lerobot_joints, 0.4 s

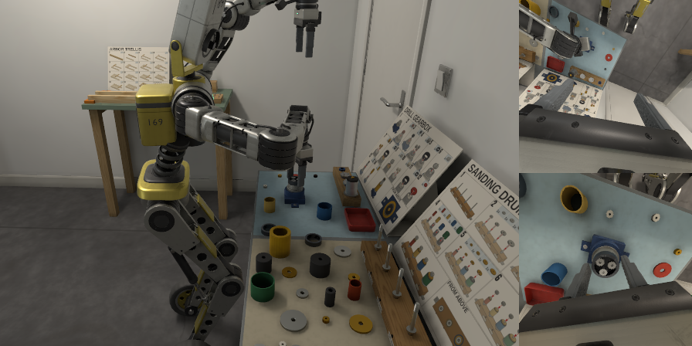R joints 85 53 -89 123 86 -90 52, 360 -182 76, 0 0 -100, -31 95 0, 55. L joints 151 -17 -139 37 -8 110 -139, 401 -47 452, 0 0 -100, 0 100 0, 110. Torso joints 372. Base. Camera 83 -1243 613, 13 89 -43, 99 -15 0
{"right_j1.pos": 84.9, "right_j2.pos": 52.8, "right_j3.pos": -88.5, "right_j4.pos": 123.4, "right_j5.pos": 86.0, "right_j6.pos": -89.5, "right_j7.pos": 52.4, "right_grip.pos": 50, "left_j1.pos": 151.0, "left_j2.pos": -16.8, "left_j3.pos": -138.7, "left_j4.pos": 37.5, "left_j5.pos": -7.9, "left_j6.pos": 109.9, "left_j7.pos": -139.2, "left_grip.pos": 100, "t1.pos": 371.5, "forward.pos": 0.0, "left.pos": 0.0, "turn_left.pos": 0.0}

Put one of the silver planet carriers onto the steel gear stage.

{"right_j1.pos": 86.0, "right_j2.pos": 52.8, "right_j3.pos": -87.6, "right_j4.pos": 123.6, "right_j5.pos": 87.6, "right_j6.pos": -90.7, "right_j7.pos": 52.3, "right_grip.pos": 50, "left_j1.pos": 151.1, "left_j2.pos": -16.8, "left_j3.pos": -138.7, "left_j4.pos": 37.5, "left_j5.pos": -7.9, "left_j6.pos": 109.9, "left_j7.pos": -139.2, "left_grip.pos": 100, "t1.pos": 371.6, "forward.pos": 0.1, "left.pos": 0.0, "turn_left.pos": 0.0}
